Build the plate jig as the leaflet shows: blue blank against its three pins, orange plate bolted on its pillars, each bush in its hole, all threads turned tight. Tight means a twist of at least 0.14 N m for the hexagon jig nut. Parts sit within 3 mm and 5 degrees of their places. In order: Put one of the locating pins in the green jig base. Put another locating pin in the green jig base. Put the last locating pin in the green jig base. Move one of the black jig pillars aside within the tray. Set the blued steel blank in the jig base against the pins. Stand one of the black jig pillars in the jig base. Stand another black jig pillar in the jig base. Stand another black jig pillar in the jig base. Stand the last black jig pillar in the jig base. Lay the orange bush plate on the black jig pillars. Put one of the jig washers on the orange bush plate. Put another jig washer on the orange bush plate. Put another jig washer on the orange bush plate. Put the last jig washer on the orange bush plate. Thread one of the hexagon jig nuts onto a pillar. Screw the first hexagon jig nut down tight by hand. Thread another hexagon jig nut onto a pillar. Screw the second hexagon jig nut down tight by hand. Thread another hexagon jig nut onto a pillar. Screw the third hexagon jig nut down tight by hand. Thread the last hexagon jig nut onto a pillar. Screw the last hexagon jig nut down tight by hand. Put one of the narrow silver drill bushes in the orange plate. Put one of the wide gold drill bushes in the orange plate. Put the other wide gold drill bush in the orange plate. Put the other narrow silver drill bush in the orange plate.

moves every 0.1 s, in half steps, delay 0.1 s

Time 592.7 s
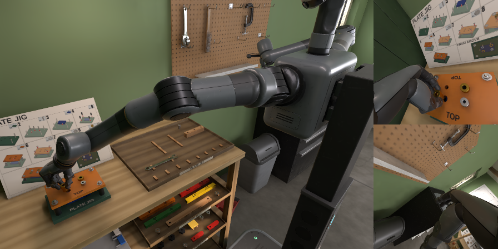C529 R617593603529593521527471592096t517487622i529606623m506607625r482607621e682539544 L391644405501600502597499477014t516469623i525438624m506440625r486457556e491552383

L508504503
L506504502501500503500
L505502503
L502502501
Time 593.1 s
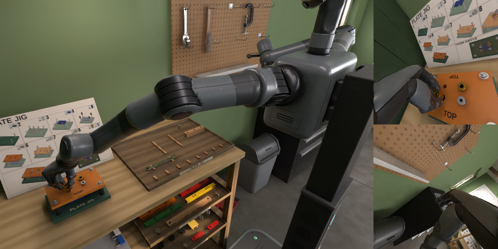C529 R617593603529593521527471592096t517487622i529606623m506607625r482607621e682539544 L392645406500600501597501477014t516469623i525438624m506440625r486457556e491551382

L500506500
L501510498
L501510498
L500512500499498502500
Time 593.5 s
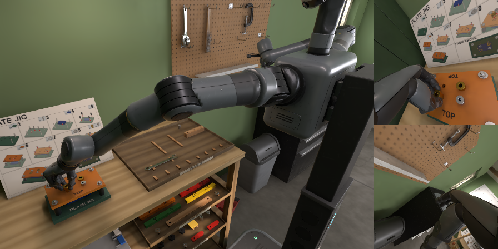C529 R617593603529593521527471592096t517487622i529606623m506607625r482607621e682539544 L393646406499600502597501477014t516470623i525438624m506440625r486457556e491552382

L500512500
L500510500
L498510499
L500500500
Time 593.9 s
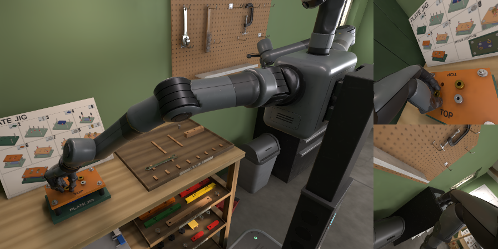C529 R617593603529593521527471592096t517487622i529606623m506607625r482607621e682539544 L393649406499600501597501478014t516470623i525438624m506440625r486457556e491553382

hold
hold
hold
hold
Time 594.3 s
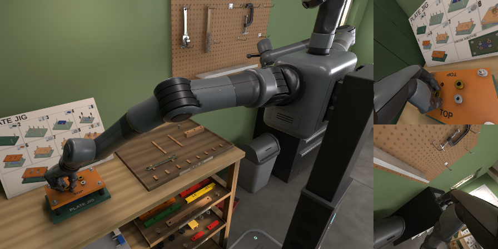C529 R617593603529593521527471592096t517487622i529606623m506607625r482607621e682539544 L393649406499600501597501478014t516470623i525439624m506440625r486457556e491553382

Lt502489497
Lt502490498
Lt501495499i500502499m500502499
Lt499500500i500499500m500499500
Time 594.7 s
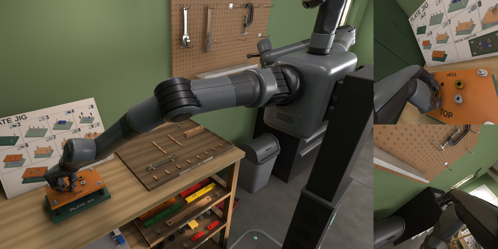C529 R617593603529593521527471592096t517487622i529606623m506607625r482607621e682539544 L393649406499600501597501478014t516470623i525438624m506440625r486457556e491553382

Lt500501500
Lt500502500i500499500m500499500
Lt500502500i500498500m500498500
Lt500504500i500497500m500497500
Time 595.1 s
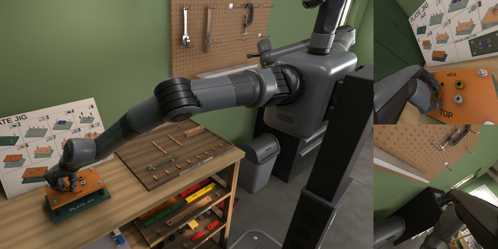C529 R617593603529593521527471592096t517487622i529606623m506607625r482607621e682539544 L393649406499600501597501478017t516471623i525437624m506438625r486457556e491553382

Lt500509500i501493500m500491500r500502504
Lt501509500r500501505
Lt501508500m500494500r500501505
Lr500501506
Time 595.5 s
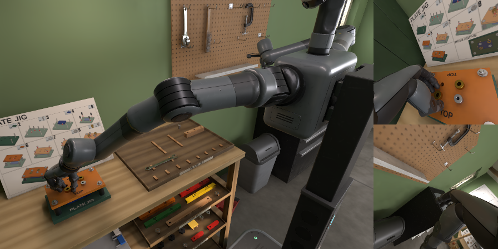C529 R617593603529593521527471592096t517487622i529606623m506607625r482607621e682539544 L393649406499600501597501478032t516478623i526431624m506431625r487459559e491553382

Li500499500r500501505
Lt500501500r500501504
hold
Lt500499500
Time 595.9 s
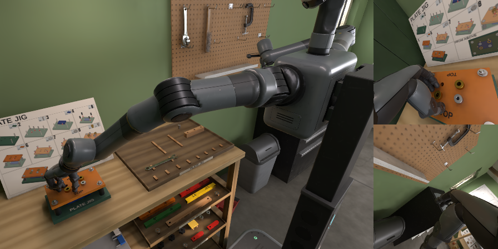C529 R617593603529593521527471592096t517487622i529606623m506607625r482607621e682539544 L393649406499600501597501478037t517482623i526429624m506428625r487460566e491553382

hold
R500494500 L498494499t500498501
R500480500e500482500 L498480499e500482500
R500462500e500464500 L500462500t500497500e500464500
R501454498e500454500 L501452498e501454498
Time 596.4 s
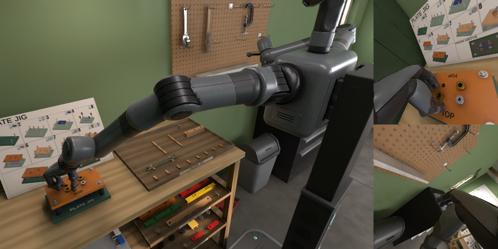C529 R617590603530593521527471592096t517487622i529606623m506607625r482607621e683537544 L392646406499600501597501478036t517480624i526429624m506428625r487460566e491552382

R501454498e500454500 L503454499e500456500
R500462500e500458500 L500462500e499460502
R500476500e499472502 L499478502e498474503
L499492502
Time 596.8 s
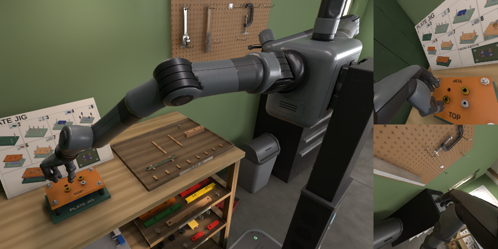C529 R617581603529593521527471592096t517487622i529606623m506607625r482607621e682528544 L393637406499600501597502478033t517478624i526429624m506428625r487460566e491542382

hold
hold
hold
hold
L502500501
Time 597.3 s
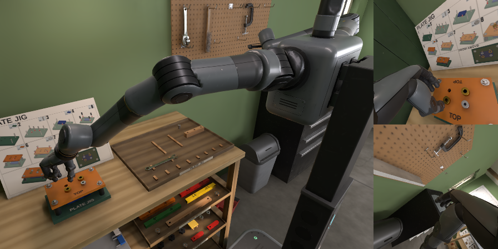C529 R617581603529593521527471592096t517487622i529606623m506607625r482607621e682526544 L392636406499600501597501478033t517478624i526429624m506428625r487460566e491541382

L505502511501502498500
L510508528501504496500
L517512550500508493500
L525514570499510490500e497514505
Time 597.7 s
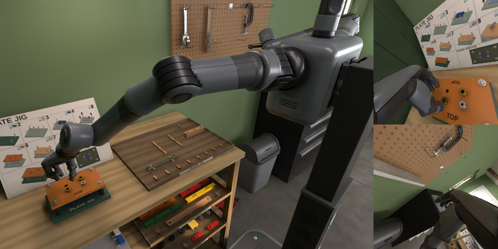C529 R617581603529593521527471592096t517487622i529606623m506607625r482607621e682526544 L394637408500600502597500476033t517478624i526429624m506428625r487460566e491541383

Re503504499 L533514587501512488500e497520505
L542514600499514487500e496524509
L547508610499516487500e498524511
L554502618499516487500e498526511
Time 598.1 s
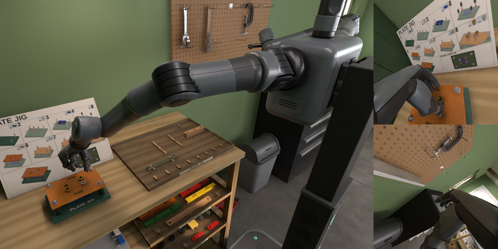C529 R617581603529593521527471592096t517487622i529606623m506607625r482607621e683527544 L401640426508600501594492468033t517478624i526429624m506428625r487460566e490545384

L555488619499516490500e499524509
R502502501 L559478617498518492500e500532507
L557462610499518494500e500534507
L553448598499514497500e504536505
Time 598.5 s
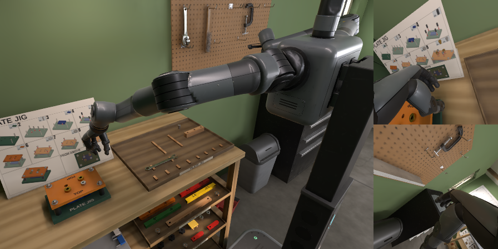C529 R617581603530593521527471592096t517487622i529606623m506607625r482607621e683527544 L413639451516599498589485457033t517478624i526429624m506428625r487460566e490551386

L547436584500510500500e505536503
L539428567501508503500e506536502
L530418549501504506500e507536500
L522412529500500507500e509532497
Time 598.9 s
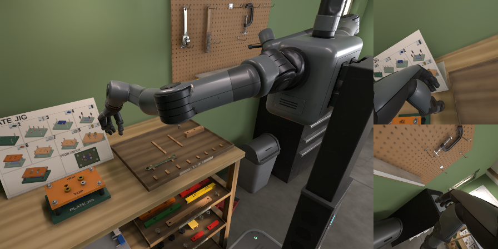C529 R617581603529593521527471592096t517487622i529606623m506607625r482607621e683527544 L423626470516599497585485450033t517478624i526429624m506428625r487460566e491558387

L514410512501496510500e512536496
L508414496501492510500e512532496
L503418481501488510500e512526493
L500424471502486508500e512526493
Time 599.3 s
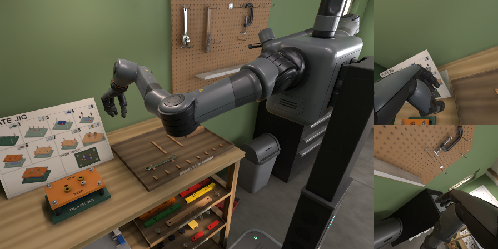C529 R617581603529593521527471592096t517487622i529606623m506607625r482607621e683527544 L427607473509600498587491452033t517478624i526429624m506428625r487460566e493566386

L501434467502486508500e512524493
L499444466500486507500e511520495
L499456466499488504500e508514496
L499468473501490503500e507510497
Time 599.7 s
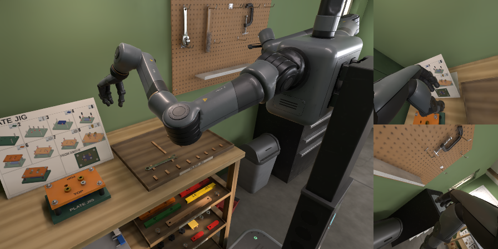C529 R617581603529593521527471592096t517487622i529606623m506607625r482607621e683527544 L426592467502600500592498461033t517478624i526429624m506428625r487460566e496571384

L498478482501494503500e504506498
L499488490e501500498
Le500502500
hold
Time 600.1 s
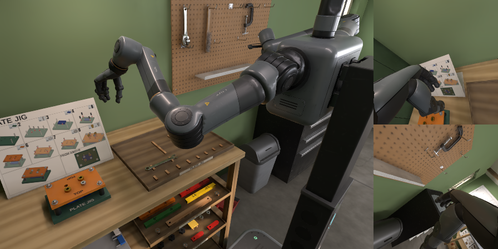C529 R617581603529593521527471592096t517487622i529606623m506607625r482607621e683527544 L426587462500600500594500466033t517478624i526429624m506428625r487460566e497572383

hold
hold
L510510514i500499501m500501500
L520522528t500495499i500501500m500503499r500500499
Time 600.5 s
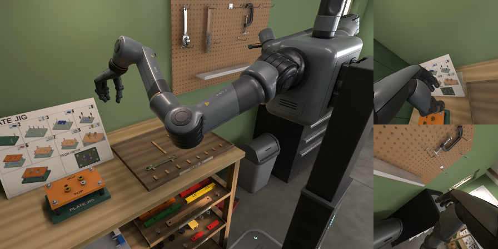C529 R617581603529593521527471592096t517487622i529606623m506607625r482607621e683527544 L426587462500600500594500466033t517478624i526429624m506428625r487460566e497572383

L532534543t500498500m500502500r500500501
L538542554t500498500m500502500r500499500
L547552567500502500500t500495499i500503499m500503499r500500498
L552556573500506500500t500499500i500500501m500501500r500500501
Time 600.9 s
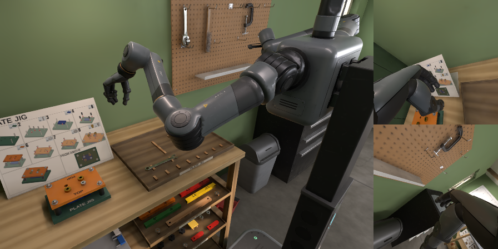C529 R617581603529593521527471592096t517487622i529606623m506607625r482607621e683527544 L432594471500600500594500466029t517476623i526429624m506431625r487460567e497576387

L554558577500510500500t500502500i500500501m500499500r500500501
L554558577500510500500r500500501
L554560574500510500500
L554560574500510500500
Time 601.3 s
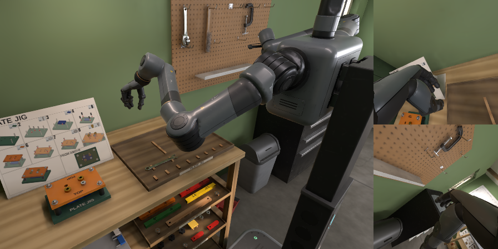C529 R617581603530593521527471592096t517487622i529606623m506607625r482607621e683527544 L444606487500600499592500460029t517476623i526430625m506431624r487460567e498582395

L555560575500508500500
L554560577502508501500
R500500500 L553558576502510501500
L554558574501510498500
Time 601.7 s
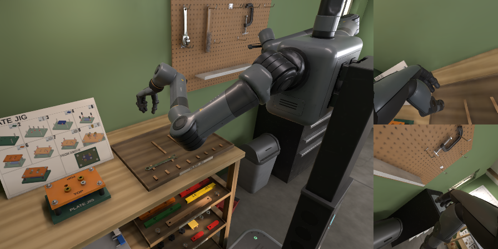C529 R617581603529593521527471592096t517487622i529606623m506607625r482607621e683527544 L456619503500600499589500454030t517476623i526430625m506431624r487460567e500589405

L555560575501510498500e515518553
L555560575500508500500e517516554
L554560577502508501500e520518557
L554560577502510501500
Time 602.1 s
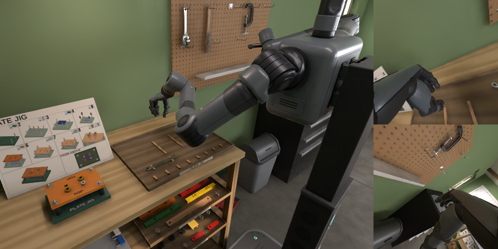C529 R617581603529593521527470592096t517487622i529606623m506607625r482607621e683527544 L468631519500600499585499448030t517476623i526430625m506431624r487460567e503593417

L555558575500510500500
L553558572501510498500
L548552565503510499500
L540546555502508501500
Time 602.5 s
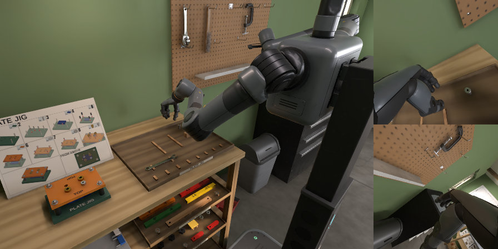C529 R617581603529593521527471592096t517487622i529606623m506607625r482607621e683527544 L480644536500600499581499442030t517476623i526430625m506431624r487460567e509596431

L530538544502508501500
L526532534500510500500
L518526524500510500500
L512522515503508499500
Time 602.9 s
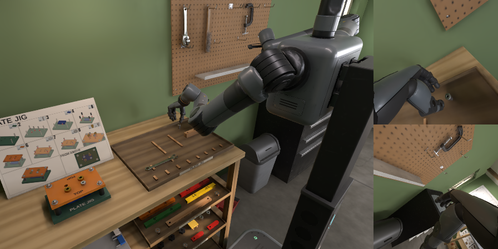C529 R617581603529593521527471592096t517487622i529606623m506607625r482607621e683527544 L487653546500600499577500436030t517476623i526430625m506431624r487460567e514597440

L506516506
L502512501500502500500
L500508500
hold
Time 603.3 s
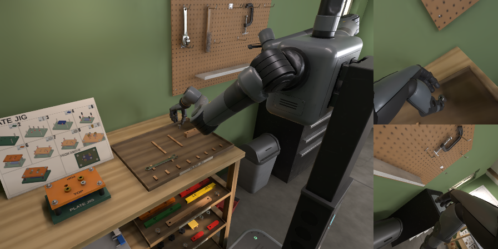C529 R617581603529593521527471592096t517487622i529606623m506607625r482607621e683527544 L489656548500600500575500433030t517476623i526430625m506431624r487460567e515597441

L500502500
hold
hold
L500500500
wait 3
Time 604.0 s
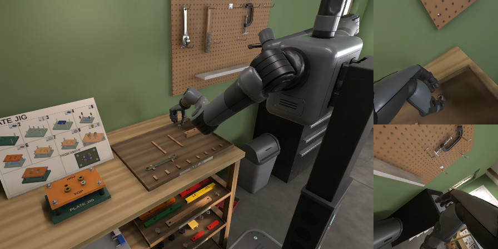C529 R617581603529593521527471592096t517487622i529606623m506607625r482607621e683527544 L489657548500600500574500433030t517476623i526430625m506431624r487460567e515597442

L501510498
L501522496
L501522496
L499516497
hold
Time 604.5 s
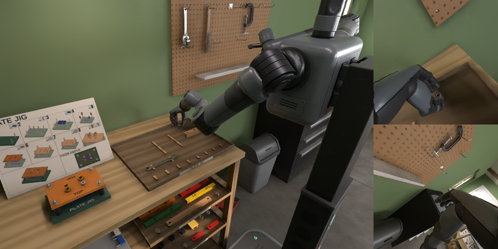C529 R617581603529593521527471592096t517487622i529606623m506607625r482607621e683527544 L489661548500600499574500433030t517476623i526430625m506431624r487460567e516598442

hold
hold
Lt500496500i499506499m500505500
hold
Li499506499m500505500
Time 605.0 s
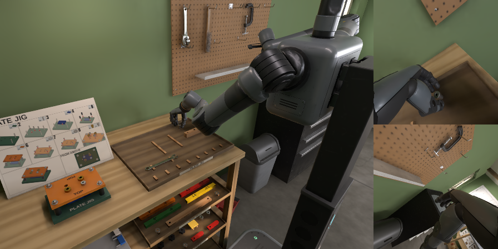C529 R617581603529593521527471592096t517487622i529606623m506607625r482607621e683527544 L489662548500600500574500433028t517476623i525432625m506432624r487460567e517598442

Lt500497500i500504500m500505500
Lm500505500
Lt500497500i500503500m500505500
Lt500497500i500504500m500505500
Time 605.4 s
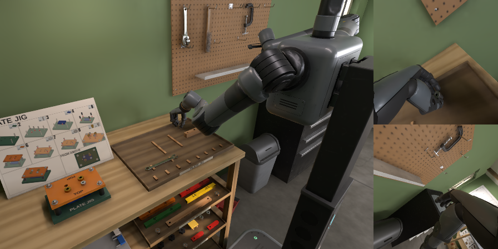C529 R617581603529593521527471592096t517487622i529606623m506607625r482607621e683527544 L489662548500600500574500433017t517471623i525438624m506439624r487460567e517598442

Lt500497500i500504500m500505500
Lt500501500i500504500m500505500
Lt500497499i500500499m500501499
Lt500492498i500501499m500501498r500500498
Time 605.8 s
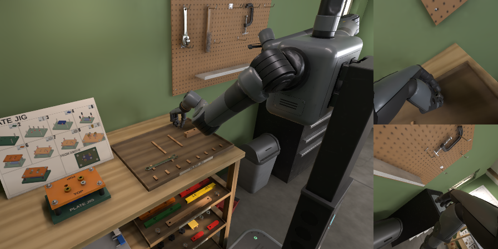C529 R617581603529593521527471592096t517487622i529606623m506607625r482607621e683527544 L489661548500600500574500433012t517471624i525442625m506444625r487460567e517598442

Lt501489497i500501499m500501498r500500497
Lt500493499r500500497
Li500503499m500503499r500500497
Lt500495499i500504499m500504499r500500497
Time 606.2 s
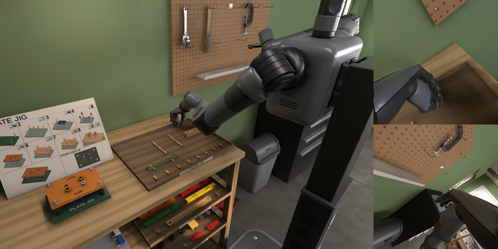C529 R617581603529593521527471592096t517487622i529606623m506607625r482607621e683527544 L489662547500600500574500433010t517468623i525440624m506443624r487460564e517598442

Lr500500497
hold
L500492500r500500497e492494497
L500480500
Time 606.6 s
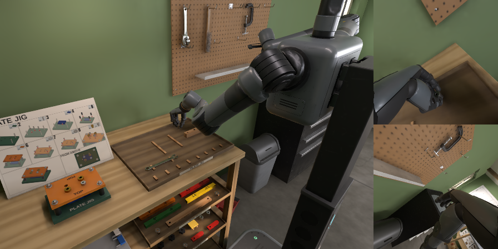C529 R617581603529593521527471592096t517487622i529606623m506607625r482607621e683527544 L489662547500600500574500433010t517469623i525441624m506443625r487460560e517598442

L498464496
L496450492t501494498r500499499
L483446474
L466452453
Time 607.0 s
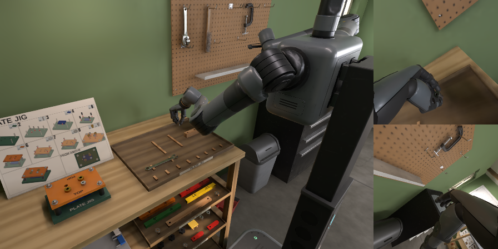C529 R617581603529593521527471592096t517487622i529606623m506607625r482607621e683527544 L488655547500600500574500433010t517469623i525441624m506444624r487459558e514597440

L450464431500498500500m500502499r500499499
L440478417500492500500t501493499i500504499e471496425
L435486411500486500500t501492498m500503498r500499499e473494425
L433490410500484500500t501491498i500505498e481492427
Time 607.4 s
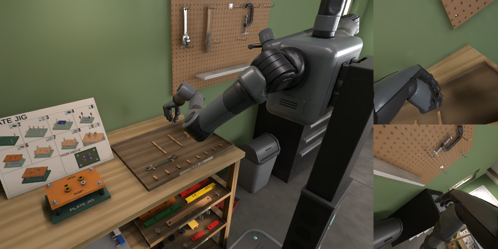C529 R617581603529593521527471592096t517487622i529606623m506607625r482607621e683527544 L479647534499600500576500435010t517468623i525441624m506444624r487458557e508597427

L436492409500484500500e487492429
L436494409500484500500e489488430
L435494411500486500500
L435492411500486500500
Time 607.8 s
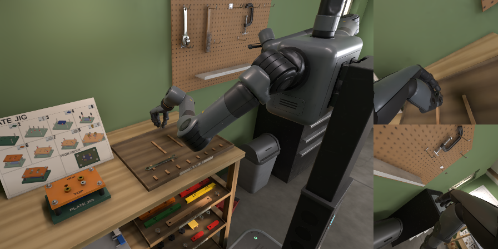C529 R617581603529593521527471592096t517487622i529606623m506607625r482607621e683527544 L464645514500600501583501445009t517468623i525441624m506444624r486457556e504595411

L436492409498484499500
L436492409497484501500
L435492411499486502500e495476446
L435492411500486500500e495472446
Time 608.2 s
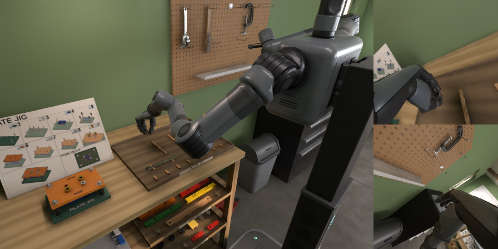C529 R617581603529593521527471592096t517487622i529606623m506607625r482607621e683527544 L450644495500600500589500455009t517468623i525441624m506444624r486457556e504591398

L435492411500484500500e498474453
L435492411500484500500e500476457
L436492409499484502500e501474460
L435492411499486502500
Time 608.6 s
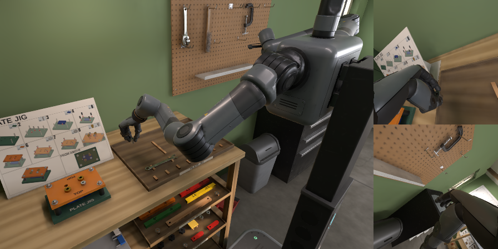C529 R617581603529593521527471592096t517487622i529606623m506607625r482607621e683527544 L435642475500600500594500465009t517468623i525441624m506444624r486457556e503586387

L435492411500484500500
L436492409500484500500
L436492409500484500500
L435494411500486500500
